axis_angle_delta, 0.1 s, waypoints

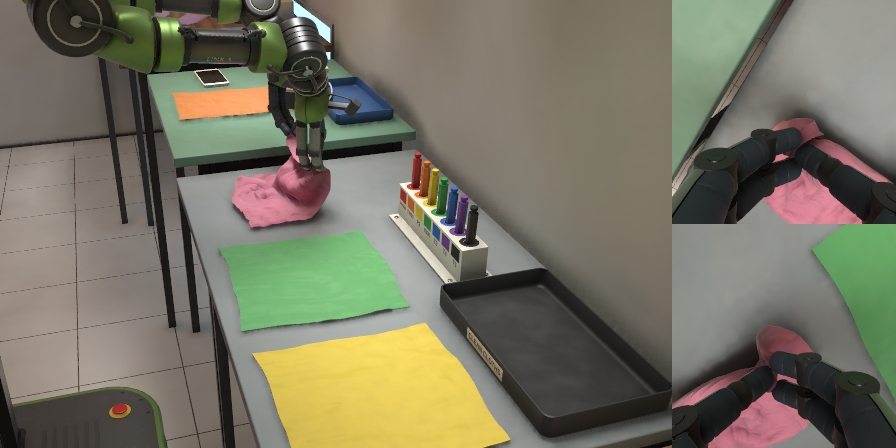R 552 -97 105, 0 0 -100, -51 -86 0, 0, tips 0 -16 144, 12 -1 145, -12 -2 144. L 558 100 105, 0 0 -100, 49 -87 0, 0, tips 0 17 143, 12 4 145, -12 6 143. Base. Camera 217 -1310 634, 26 85 -46, 95 -30 0

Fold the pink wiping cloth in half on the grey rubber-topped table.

right position: 2.3 -0.1 -0.3; rotation: -0.78 0.28 -0.55 0.7; thumb: 0.0 0.7 -0.3; index: 0.0 -0.6 -0.3; middle: 0.0 -0.6 -0.3
left position: 2.2 0.2 -0.3; rotation: 0.15 0.42 0.89 0.6; thumb: 0.0 -0.6 -0.2; index: 0.0 0.5 -0.3; middle: 0.0 0.1 -0.1
base: 0.0 0.0 0.0
